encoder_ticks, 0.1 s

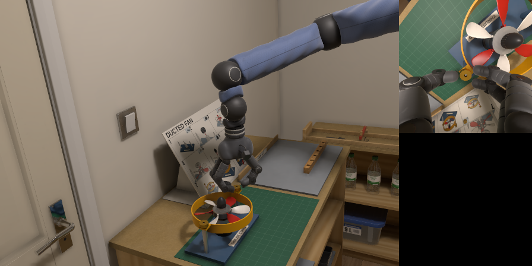R joints 72 37 -89 97 -80 -16 107, 746 -179 109, 2 1 -100, 75 66 3, 27, tips 0 -26 158, 15 24 160, -15 24 160. Torso joints 939. Base. Camera 359 820 705, 42 -84 -35, -91 -41 -10
2866,2468,1036,3149,1133,1861,3267,27,0,-26,158,15,24,160,-15,24,160,939,0,0,2048

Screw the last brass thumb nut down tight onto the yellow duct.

2883,2465,1012,3144,1145,1880,2989,27,0,-25,158,15,24,160,-15,24,159,939,0,0,2048
